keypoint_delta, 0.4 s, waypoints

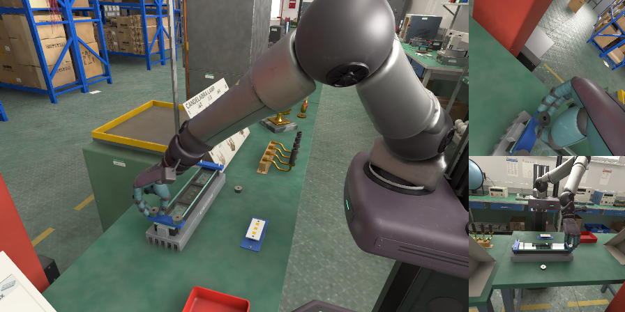R -179 459 532, 0 100 1, -99 0 17, 20, tips 15 29 125, 24 62 126, 6 64 125, -10 40 66, -22 39 60. Base. Camera 1376, 2 49 87, 100 -4 0

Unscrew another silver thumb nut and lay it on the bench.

R501501501477499519519499479t501516495i498491497m500493497r500500498l501500498 B500500500
